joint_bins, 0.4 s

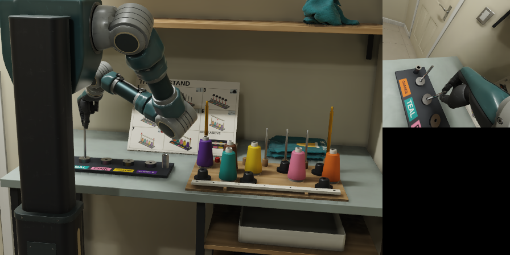R joints 34 17 -57 109 21 -74 29, 476 108 156, 5 6 -100, 80 59 7, 0, tips 15 34 125, 16 52 126, 6 44 67, -10 42 59, -21 40 54. Torso joints 833. Base. Camera -1160 -483 602, 96 13 -26, 14 -99 2

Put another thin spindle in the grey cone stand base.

127 128 128 127 127 130 128 0 128 128 128 128 128 128 128 128 128 128 128 128 128 128 128 128 128 128 128
